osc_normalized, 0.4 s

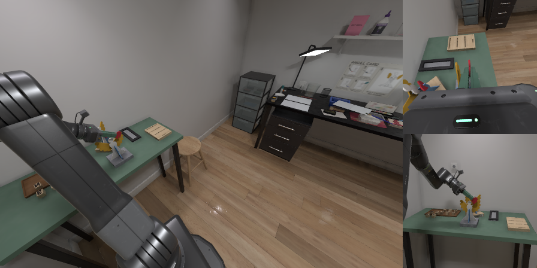R 619 -33 984, 18 -77 -62, -97 -23 0, 3. Base. Camera -101 -53 1425, 61 -49 -62, -62 -78 0

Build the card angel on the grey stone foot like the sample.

[-0.027, 0.186, -0.173, 0.000, 0.000, 0.000, 1.00, 0.000, 0.000, 0.000]
